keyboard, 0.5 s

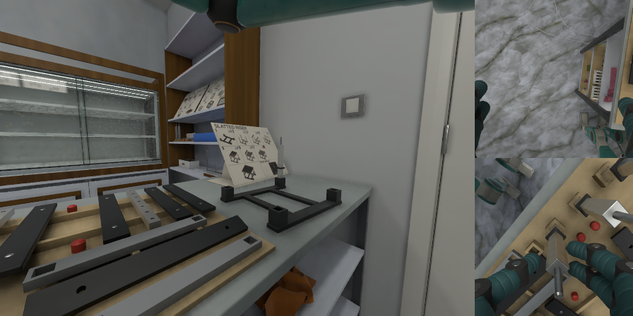R -225 27 70, 0 100 0, -100 0 6, 26, tips 0 -22 146, 12 21 147, -12 21 147. L -614 -171 -143, -19 97 18, 70 0 71, 126, tips 0 75 145, 12 -74 147, -12 -74 147. Base. Head -46 6. Camera 184, 0 10 100, 100 0 0

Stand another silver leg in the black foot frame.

R> f18 w1
